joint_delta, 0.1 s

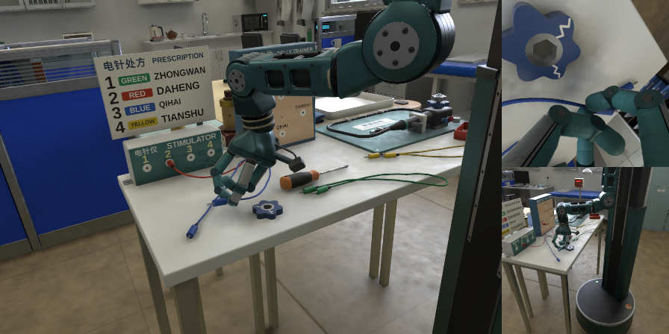R joints 34 -6 93 -7 -89 -71, 343 -107 23, 42 32 -85, 67 51 53, 16, tips 0 30 104, 8 5 137, -8 5 137. Torso joints 814. Base. Camera 231 481 348, 11 -92 -39, -99 -8 -7

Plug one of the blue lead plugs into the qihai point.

R543476577501444515485t500500500i491494493m509494493
